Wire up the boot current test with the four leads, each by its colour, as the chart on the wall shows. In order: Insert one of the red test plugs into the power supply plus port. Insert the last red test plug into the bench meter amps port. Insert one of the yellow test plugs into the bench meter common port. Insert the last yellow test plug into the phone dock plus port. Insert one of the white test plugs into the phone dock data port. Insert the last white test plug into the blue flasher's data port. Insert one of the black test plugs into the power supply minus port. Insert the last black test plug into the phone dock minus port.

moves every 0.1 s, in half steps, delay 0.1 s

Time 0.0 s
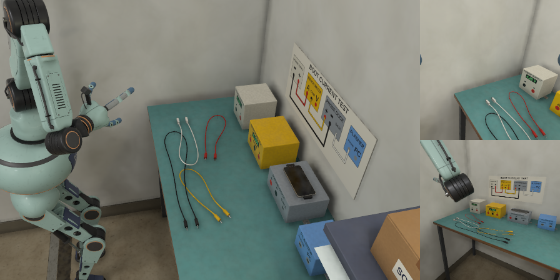C540 R431685515535507593584541465142t500418647i571541647m429541647e384614506

hold
B500499500
B501496500
B503492500
B504487500
B505483500
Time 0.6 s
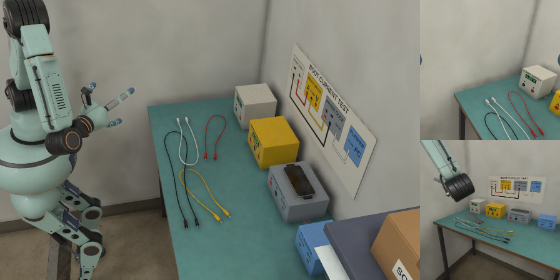C540 R432685514535507593584541465142t500418647i571541647m429541647e385614505

B507480500
B508477499
B509474499
B509471500
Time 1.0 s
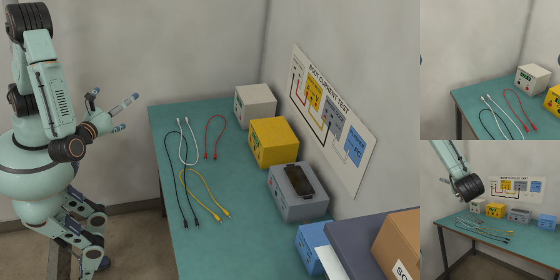C540 R437685506535507593584541465142t500418647i571541647m429541647e390614497

B510468500
B511466499
B511465499
B512464500
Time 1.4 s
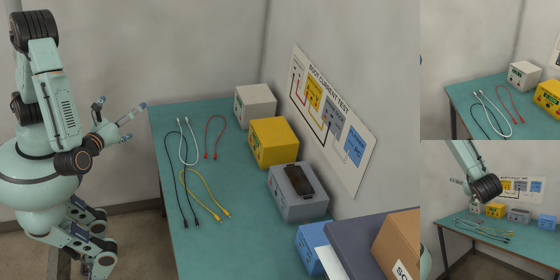C540 R444685494535507593584541465142t500418647i571541647m429541647e398614485

B512463500
B512462499
B512462499
B512463500
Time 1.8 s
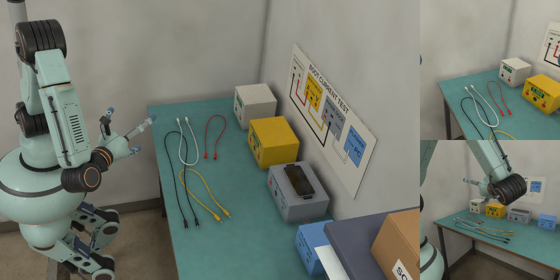C540 R454685479535507593584541465142t500418647i571541647m429541647e407614470

B512465500
B511466499
B511468499
B510470500
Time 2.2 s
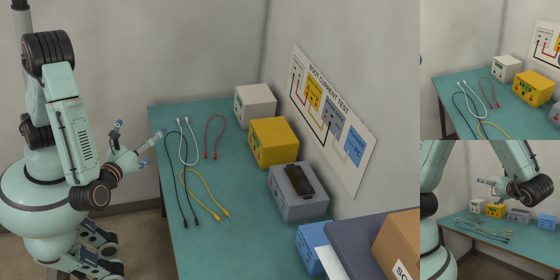C540 R463685465535507593584541465142t500418647i571541647m429541647e415614456

B509472500
B508475500
B507479500
B505483500
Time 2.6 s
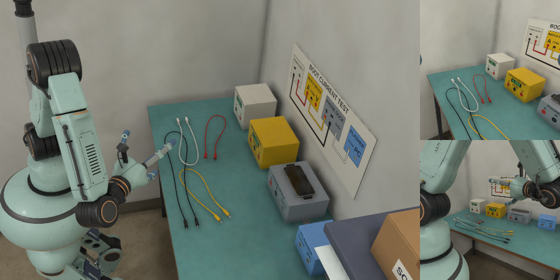C540 R469686453535507593584541465142t500418647i571541647m429541647e422614445

B504487499
B503490499
B502494500
hold
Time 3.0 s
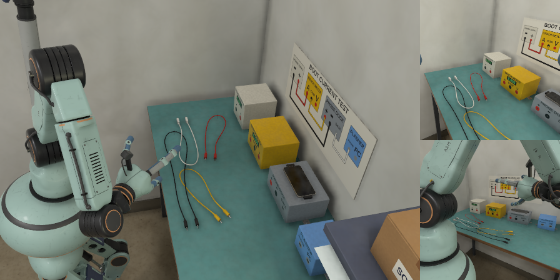C540 R473685448536507593584541465142t500418647i571541647m429541647e426614439

hold
hold
hold
hold
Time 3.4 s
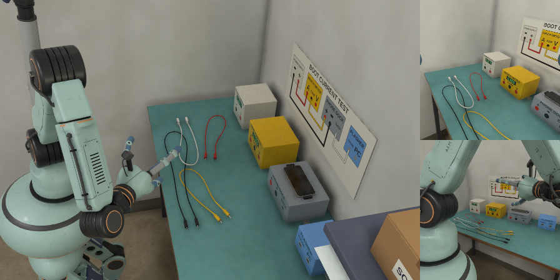C540 R473685448536507593584541465142t500418647i571541647m429541647e426614439

R504504507496494497500t500508500i493496500m507496500
R508508516492488493500t500512500i490494500m510494500
R515512529485476488500t500511500i490495500m510495500
R520518539479466481500t500508499i491495499m509495499
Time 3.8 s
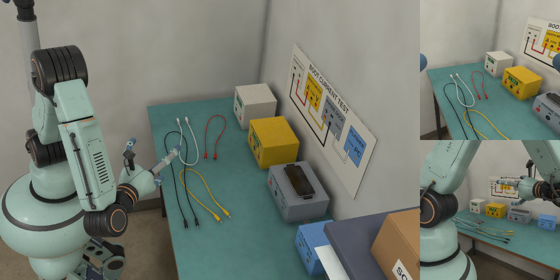C540 R474686449532509594587538467132t500426647i564537647m436537647e427614439

R523524549477458476500t500506500i491495500m509495500
R525524553476454474500t500505500i491494500m509494500
R525524554477454472500t500506500i490494500m510494500
R525524554480452470500t500507500i490494500m510494500
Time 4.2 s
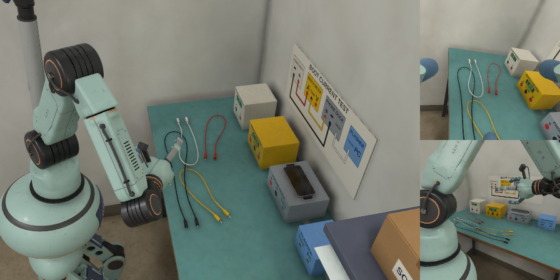C540 R478691459504523597598518492109t500435647i553531647m447531647e434616444

R524526555484450468500t500508500i490494500m510494500
R524524555484452468500t500508500i490494500m510494500
R525524557486452469500t500508500i490494500m510494500
R524524555489450470500t500508500i489494500m511494500
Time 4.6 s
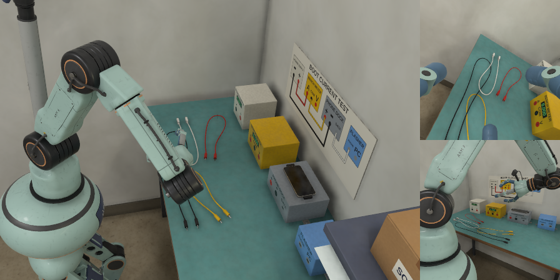C540 R482697471476538589596495528084t500445647i541523647m459523647e442618451

R524526555491450469500t500508500i489494500m511494500
R525524557494450467500t500511500i489494500m511494500
R523526558496450466500t500512500i489494500m511494500
R523526558497450468500t500512500i490494500m510494500
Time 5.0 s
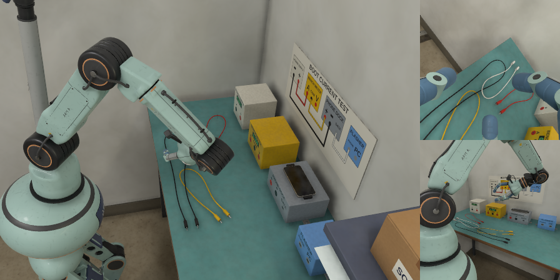C540 R487703483455552572574477563057t500455647i528516647m472516647e448621460

R523526558498450470500t500512500i495497500m505497500
R521526559499448471500t500513500i496498500m504498500
R522526561501446470500t500512500
R522526561502446470500t500508497i486492494m514492494
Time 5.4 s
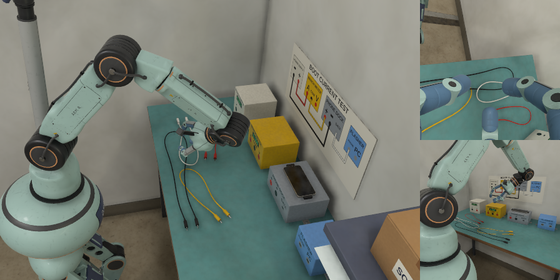C540 R492710495443565551537465586033t500471647i520511647m480511647e453624469

R522528561503448471500t500504500i499499500m501499500
R522528561504448473500
R522528561505446475500
R520528562505446475500
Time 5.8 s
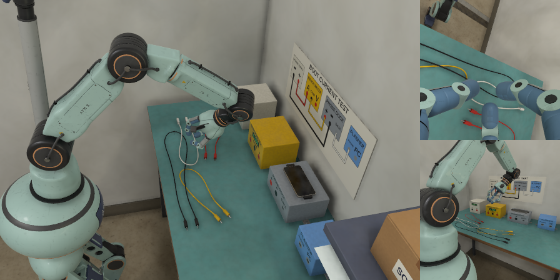C540 R497716508442577528491459591021t500479646i515509646m485509646e457628480

R521530563505446475500i501501500m499501500
R521530563506444477500
R521530563507444478500
R522532565505444479500
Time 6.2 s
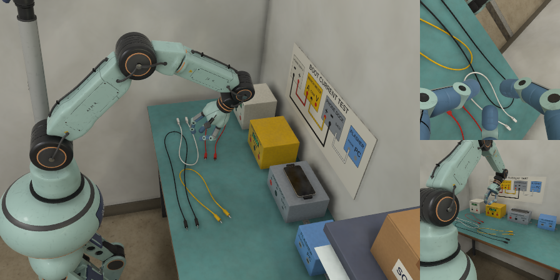C540 R502723521449586508447461576025t500479647i518510647m482510647e459633491

R524532564505444479500
R522532565506444481500
R522534565504442482500
R522536565504442482500
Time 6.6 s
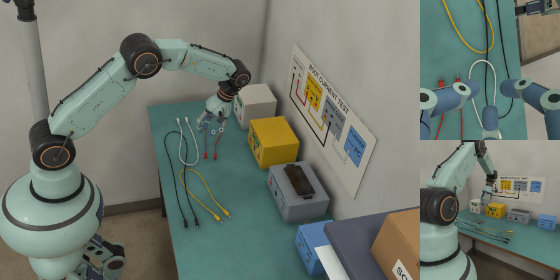C540 R507730535462592492415469543025t500479647i518510647m482510647e460639503

R522536565503442483500
R522536565501442484500
R522538565502442486500
R521540563500442487500
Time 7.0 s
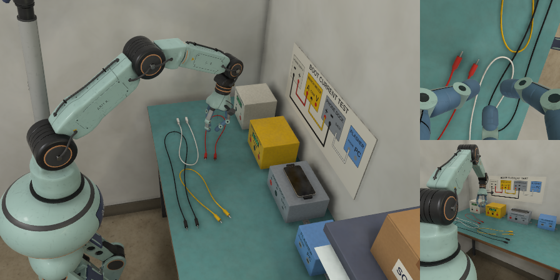C540 R513738549480596480402479500025t500479647i518510647m482510647e460647514

R518542554498448487500
R514542540496456493500
R509534522496470497500
R504526507497486499500
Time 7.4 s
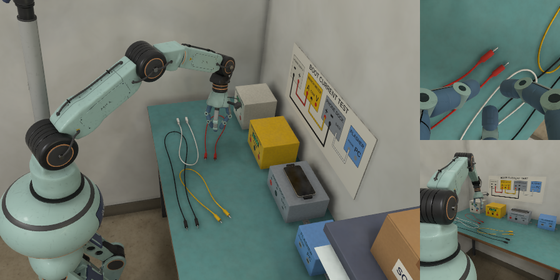C540 R518747561496596473409486462025t500479647i518510647m482510647e459656524

R500516500499494498500
hold
hold
hold
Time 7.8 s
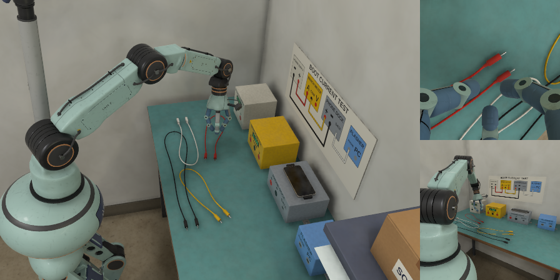C540 R518751562499596472412486455025t500479647i518510647m482510647e459658525

R500510500
R499522498
R499542498
R500560496
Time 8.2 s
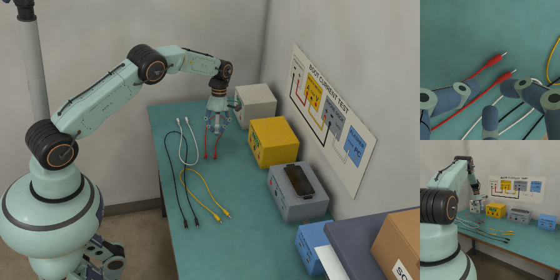C540 R518753562499596472411486456025t500479647i518510647m482510647e460659526

R500570496
R500566496
R499548498
R497530499
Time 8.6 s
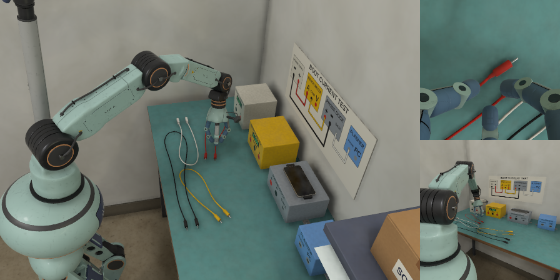C540 R518767561499596472412486456025t500479647i518510647m482510647e462666527

R500514500
hold
R500500500
hold
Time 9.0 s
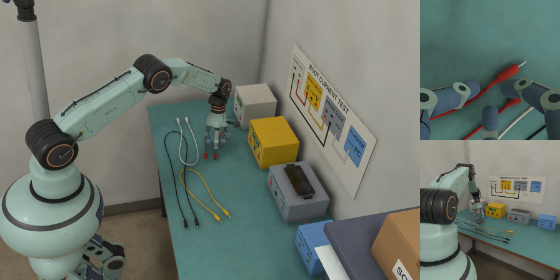C540 R518771561499596472412486456025t500479647i518510647m482510647e463668528

R499500498
R500500491504500500500
R499500480509500500500
R499500462515500499500
R498502452521502498500
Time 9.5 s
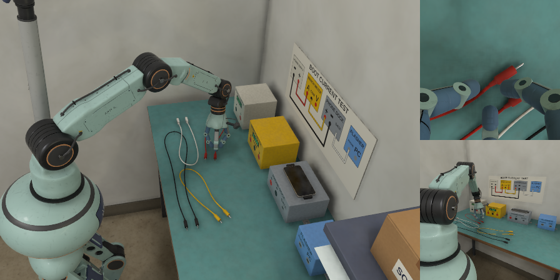C540 R518771559499597475412488455025t500479647i518510647m482510647e463665526

R499510462518502500500
R498518479509500500500
R499520494
R499514503
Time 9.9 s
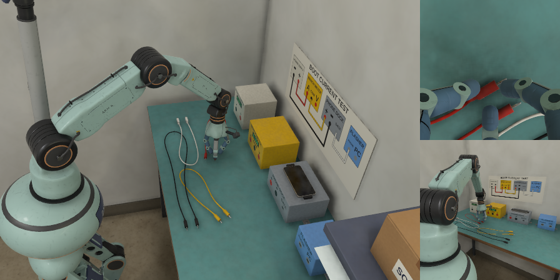C540 R517774551500599487411494454025t500479647i518510647m482510647e464657519

R500512504
R501510502
hold
hold
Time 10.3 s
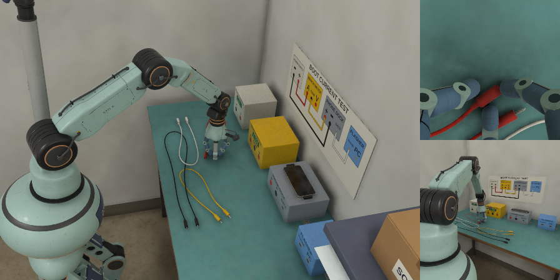C540 R517776551500599487411494454025t500479647i518511647m482510647e464659519

hold
R499504503t500506500m505497500
R499508503
Rt500506500m505497500
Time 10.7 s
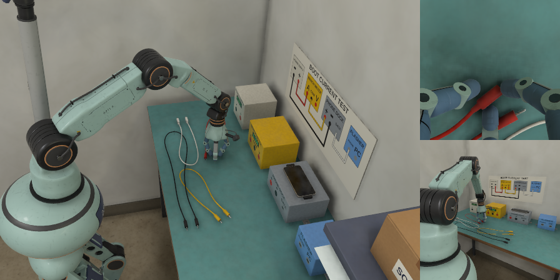C540 R517777552500599487411494454024t500481647i518511647m483510647e465659519

Rt500501499i498499499m502499499
Rt500500499
Rt500500499m501499499
hold
hold
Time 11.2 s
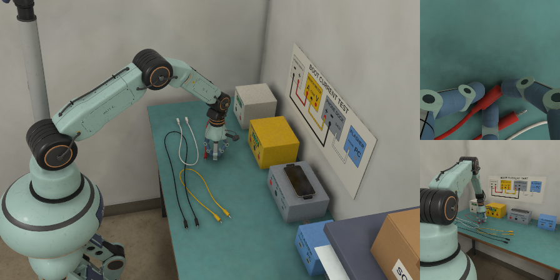C540 R517777552500599487411494454019t500485646i519511646m487508646e465659520

R500492500503500501500t500503498i494496498m505497497
R500480500503502501500t500505498i492495497m507496496
R502472499506512499500
R502474499510524497500t500503499i496498499m503498499
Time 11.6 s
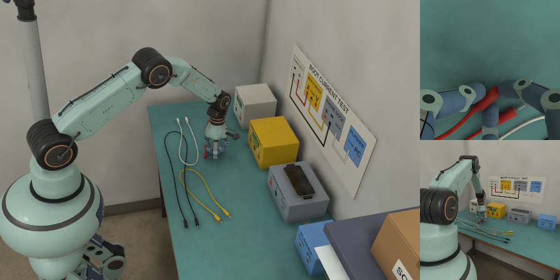C540 R517774552499599488410494456015t500486645i516509645m488507645e464658519

R499478498514532497500i500501501m502497499
R499482498514534497500i502502501m502496498
R501482502513534500500
R500484504513534500500
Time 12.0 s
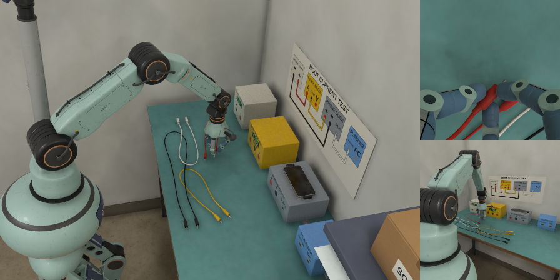C540 R517769552500600498402500478013t500486646i514509645m488508646e463651515

R501486506515534499500i500499500m502496499
R500488509515534499500
R499488512513534500500
R500490513513534500500
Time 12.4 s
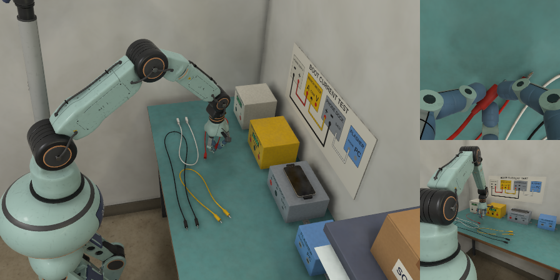C540 R517766554502600509400501504014t500486646i515508645m488507646e462647512

R500494513513534500500
R501492515513534500500i500501500m502495498
R499494516514534502500
R499496516513534503500
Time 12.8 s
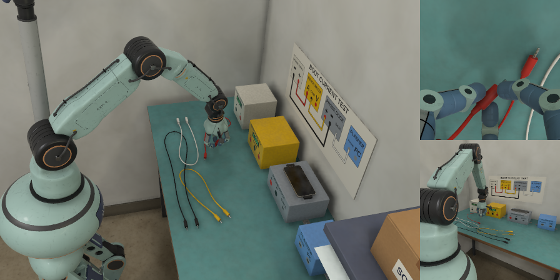C540 R517765557505598518405499530014t500486646i515509645m488507646e461645510

R499496516513534503500
R500496518513534503500
R500496518513534503500
R499498516513534504500
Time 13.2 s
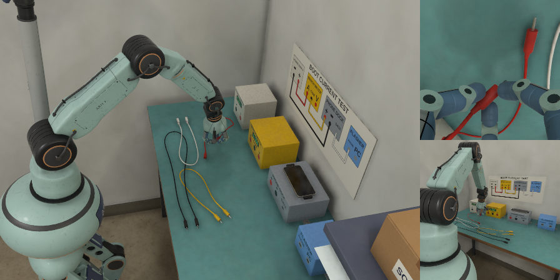C540 R517764561509596526416494554014t500486646i515509645m488507646e460643510

R499498516513534504500t500504499i501499501m503496498
R500498518513534503500
R500498518513534503500
R500498518513534504500
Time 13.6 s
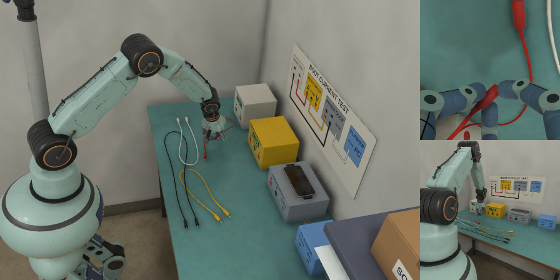C540 R517763565514594532433485573014t500486646i516509646m488507646e459642510

R498498519512534505500
R498500519511534504500
R498500519511534504500
R500500518512536505500
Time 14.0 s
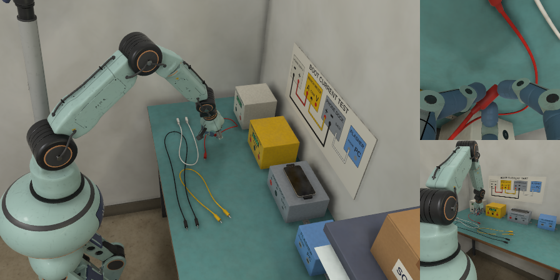C540 R517763570520591536454476586014t500486646i516508646m488507646e458642512

R500500518512536505500
R498500519512534505500
R499500521512534505500
R499500521511534504500
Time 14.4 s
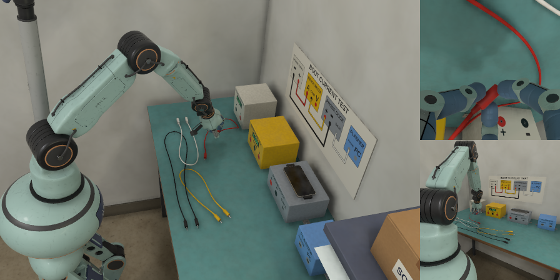C540 R517763574527589538480467592014t500486646i516508646m488507646e457642514

R499500521513534503500
R498500519513534504500
R500500518514532506500
R501500520516532505500
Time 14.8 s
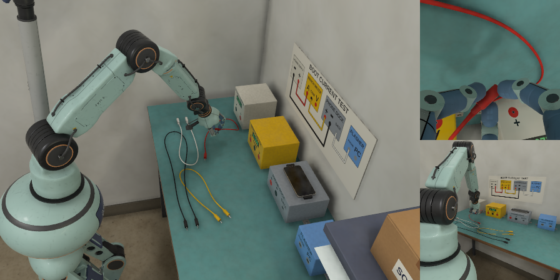C540 R517763578534586538506458590014t500486646i516508646m488507646e455642516

R501500520515532503500
R500500518515532503500
R498500519516530505500
R498500519518530504500
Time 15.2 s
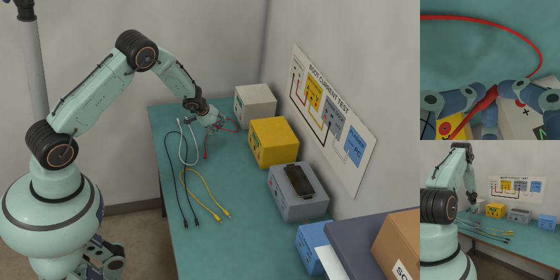C540 R518763582540583539529449581014t500486646i516508646m488507646e454643519

R501502520520530503500i499500499
R499502521521530505500
R499502521521530505500
R501500520521532505500
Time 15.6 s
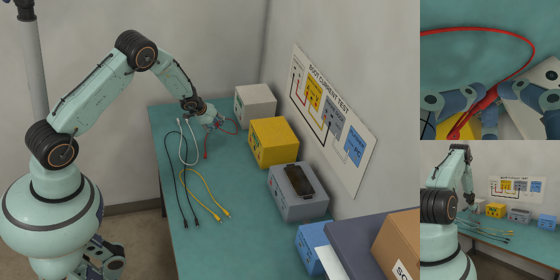C540 R518763587546579540548440564014t500486646i515509645m488507646e453645522

R500500518521530505500
R500502518521530505500
R501504520521530505500
R503502519521528505500
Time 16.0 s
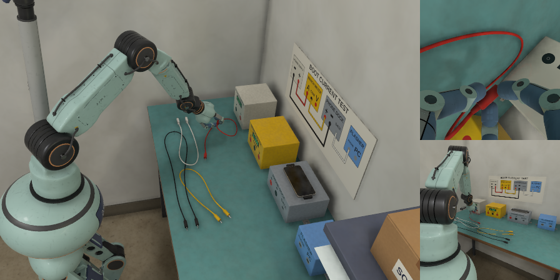C540 R518764591553575541563434540014t500486646i515509645m488507646e452647525

R503502519522528504500
R501502520522530504500i498499499m503497498
R501504520521530505500t500502499i499499500m502498499
R503504519521530503500
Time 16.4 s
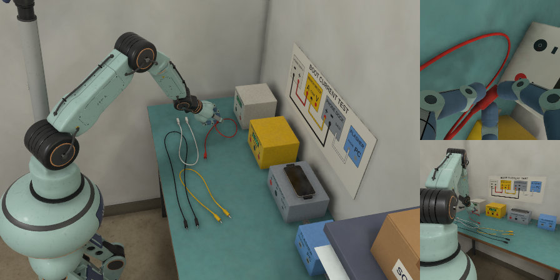C540 R519764595559570540572432513013t500487646i515508645m488507646e451650528

R503504519521528503500i501501501
R503504519521528503500i499500500
R505504518521530503500
R505506518521530503500
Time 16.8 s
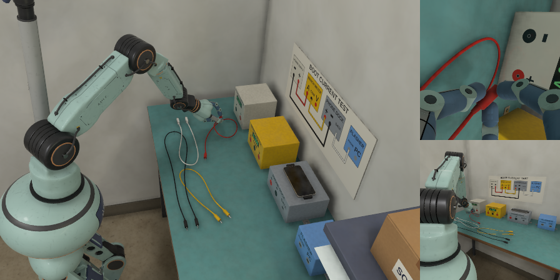C540 R520765599566565537573434486014t500486646i514508645m488507646e449653533

R506506517521528503500
R507508514523528502500
R510508511523530502500
R512510510521528501500
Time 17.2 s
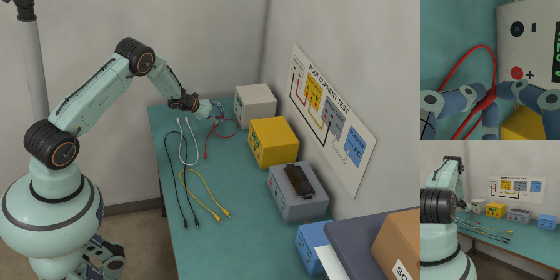C540 R522766602573560533568440459013t500486646i514508645m488507646e448658537

R505506506513518500500
R501504502
hold
hold
